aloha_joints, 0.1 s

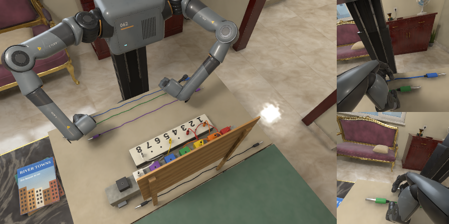R joints 72 88 -119 100 -83 77 45, 276 -449 867, -2 -43 -90, -96 26 -10, 13, tips 17 26 108, 26 67 109, 6 44 75, -13 41 67. L joints 81 40 -116 102 -64 69 87, 263 115 868, -5 42 -91, 95 29 9, 13, tips 18 -26 108, 26 -67 109, 6 -44 75, -13 -40 67. Torso joints 723. Base. Camera 931 -297 1896, -44 26 -86, 47 88 3
[1.419, 0.705, -2.019, 1.779, -1.116, 1.203, 1.524, 0.14, 0.018, -0.026, 0.108, 0.026, -0.067, 0.109, 0.006, -0.044, 0.075, -0.013, -0.040, 0.067, 1.265, 1.542, -2.080, 1.754, -1.452, 1.342, 0.780, 0.13, 0.017, 0.026, 0.108, 0.026, 0.067, 0.109, 0.006, 0.044, 0.075, -0.013, 0.041, 0.067, 0.723, 0.000, 0.000, 0.000]

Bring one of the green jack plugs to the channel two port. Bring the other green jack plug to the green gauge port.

[1.412, 0.717, -2.027, 1.783, -1.125, 1.197, 1.516, 0.14, 0.018, -0.026, 0.108, 0.026, -0.067, 0.109, 0.006, -0.044, 0.075, -0.013, -0.040, 0.067, 1.256, 1.540, -2.081, 1.739, -1.455, 1.334, 0.765, 0.14, 0.017, 0.026, 0.107, 0.026, 0.067, 0.109, 0.006, 0.044, 0.074, -0.013, 0.041, 0.067, 0.723, 0.000, 0.000, 0.000]
